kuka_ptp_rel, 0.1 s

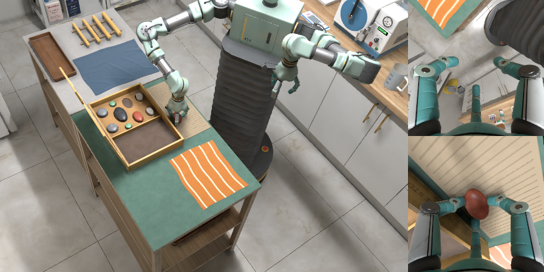R joints 71 47 -107 110 -137 79 142, 407 -243 23, 0 -1 -100, 8 100 -1, 46, tips 0 -31 145, 28 15 145, -28 15 145. L joints 118 46 -87 125 -102 120 -90, 358 193 422, 0 0 -100, -64 -77 0, 73, tips 0 45 146, 39 -22 146, -39 -22 146. Torso joints 496. Base. Camera 1543 291 1604, -56 -19 -81, -42 90 9

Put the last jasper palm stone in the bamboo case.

R: PTP_REL {A1 1.55, A2 0.79, A3 0.30, A4 1.48, A5 0.74, A6 1.45, A7 -0.55}
R: GRIP(31.4)
L: GRIP(73.7)
